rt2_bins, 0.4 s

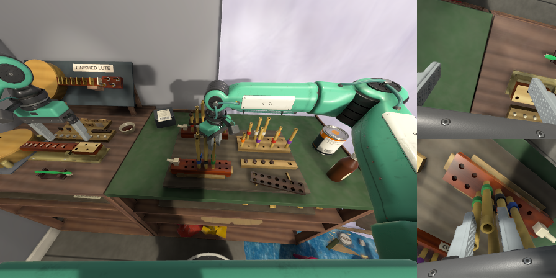R 521 -24 1117, 0 1 -100, -67 74 0, 28. L 481 468 1200, 0 0 -100, 0 100 0, 110. Base. Camera 138 2 1522, 72 0 -70, -1 -100 0

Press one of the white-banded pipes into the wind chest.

0 129 127 147 128 128 127 191 128 128 128 128 128 128 0 128 128 128
